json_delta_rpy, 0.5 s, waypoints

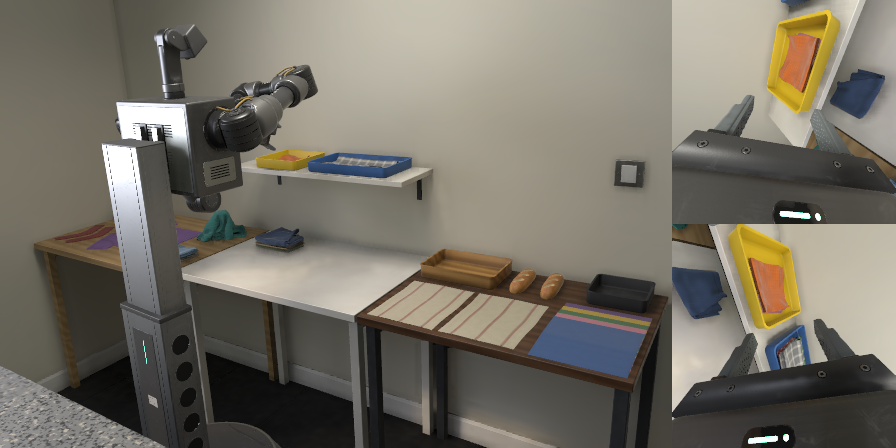R 572 119 1310, 83 28 -48, 48 4 87, 80. L 561 262 1310, 87 -4 -49, -49 -4 -87, 80. Base. Camera -1066 -1552 1645, 73 62 -29, 63 -77 -6

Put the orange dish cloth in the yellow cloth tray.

{"right": {"position": {"x": -2.1, "y": -0.4, "z": 1.1}}, "left": {"position": {"x": -2.0, "y": -0.6, "z": 1.0}}}
